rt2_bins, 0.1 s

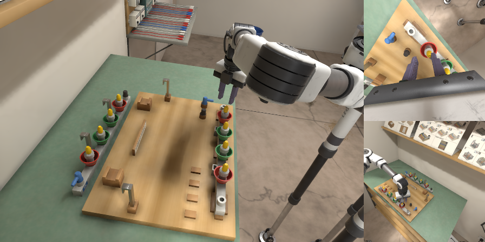R 547 -140 145, 0 0 -100, -86 52 0, 33. Base. Camera 638 628 652, 5 -77 -64, -99 -14 9

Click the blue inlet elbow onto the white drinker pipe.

0 132 122 127 128 128 159 179 128 128 128
